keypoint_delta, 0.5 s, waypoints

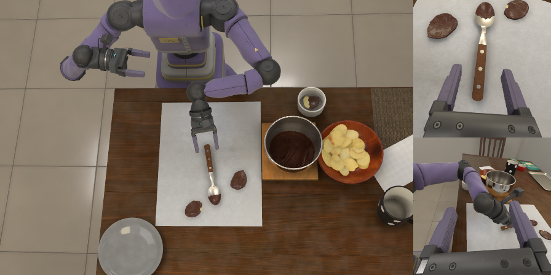R -307 1474 816, 99 7 -15, -13 -26 -96, 68. L -140 1695 636, 12 61 -78, -99 0 -14, 51. Camera 1762, -8 93 37, 100 8 0

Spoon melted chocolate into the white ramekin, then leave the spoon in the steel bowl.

R500500500500500500500500500 L502550498517500504480500498
